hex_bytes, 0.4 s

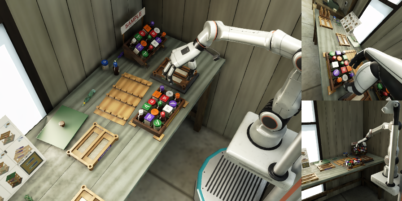R 138 1071 988, -2 100 -1, -98 -2 -19, 67, tips 21 23 177, 34 111 178, 9 111 178, -14 57 90, -31 56 81. Base. Camera 1288, -1 78 62, 100 1 0

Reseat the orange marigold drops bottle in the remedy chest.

8047FD7AD80080080073080080080080080080080080080080080981C80F7F482B800800800
